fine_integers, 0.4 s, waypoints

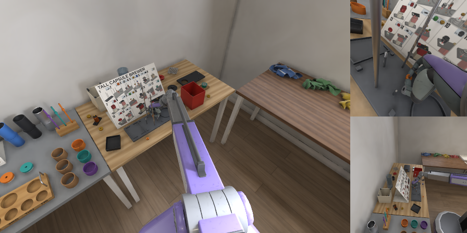R 747 -169 18, -11 23 -97, 90 44 0, 0, tips 17 35 104, 18 61 105, 7 33 71, -8 29 64, -17 31 57. Base. Camera 22 127 894, 55 -36 -75, -55 -84 0
74723,-16864,1829,-15406,-24796,-1967,0,1730,3455,10392,1840,6067,10493,679,3255,7061,-759,2879,6420,-1693,3088,5672,0,0,0

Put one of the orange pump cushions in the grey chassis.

74724,-16877,1140,-15306,-24814,-1944,0,1721,3834,10099,1941,5461,10188,664,3230,7022,-870,2945,6297,-1675,3105,5720,-17,23,0
